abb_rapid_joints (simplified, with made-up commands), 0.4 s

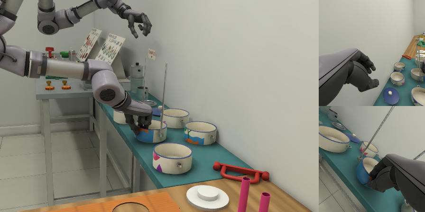R joints -35 2 116 29 -37 -32, 290 -217 39, 17 12 -98, 93 32 21, 0, tips 14 41 124, 21 53 126, 5 54 125, -12 43 55, -28 40 51. L joints -3 41 132 77 -61 -4, 423 196 328, 2 -53 -85, -74 56 -37, 25, tips 15 -27 125, 22 -67 126, 5 -67 125, -11 -40 66, -27 -37 60. Torso joints 610. Base. Camera -24 -1151 414, 37 89 -28, 93 -37 5
T_ROB_R: MoveAbsJ [-34.9,2.4,116.2,29.2,-37.5,-32.3], v10, fine, tool0;
T_ROB_R: g_MoveTo 0.0;
T_ROB_R: Set_thumb [14.3,40.6,124.1];
T_ROB_R: Set_index [20.9,53.0,125.6];
T_ROB_R: Set_middle [5.0,54.0,125.4];
T_ROB_R: Set_ring [-11.8,43.4,55.5];
T_ROB_R: Set_little [-27.7,40.2,51.0];
T_ROB_L: MoveAbsJ [-3.3,40.9,132.2,77.1,-61.2,-4.4], v10, fine, tool0;
T_ROB_L: g_MoveTo 25.0;
T_ROB_L: Set_thumb [15.2,-26.6,124.5];
T_ROB_L: Set_index [22.2,-66.8,125.8];
T_ROB_L: Set_middle [5.0,-66.5,125.4];
T_ROB_L: Set_ring [-11.3,-40.0,66.0];
T_ROB_L: Set_little [-27.0,-37.4,59.6];
Set_torso [609.9];
Set_base [0.0,0.0,0.0];

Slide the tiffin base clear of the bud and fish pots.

T_ROB_R: MoveAbsJ [-35.8,-2.7,115.6,21.4,-34.5,-27.4], v80, fine, tool0;
T_ROB_R: Set_thumb [17.3,56.6,118.1];
T_ROB_R: Set_index [20.0,43.2,121.5];
T_ROB_R: Set_middle [5.0,46.2,121.7];
T_ROB_R: Set_ring [-11.6,43.5,55.5];
T_ROB_R: Set_little [-27.4,39.5,51.7];
T_ROB_L: MoveAbsJ [-3.3,40.8,132.2,77.0,-61.2,-4.4], v10, fine, tool0;
T_ROB_L: g_MoveTo 25.3;
T_ROB_L: Set_thumb [15.3,-26.5,124.5];
T_ROB_L: Set_index [22.3,-66.2,125.6];
T_ROB_L: Set_middle [5.0,-66.0,125.2];
T_ROB_L: Set_ring [-11.3,-40.0,66.8];
T_ROB_L: Set_little [-27.0,-37.6,60.2];
Set_base [-0.1,-0.1,0.0];
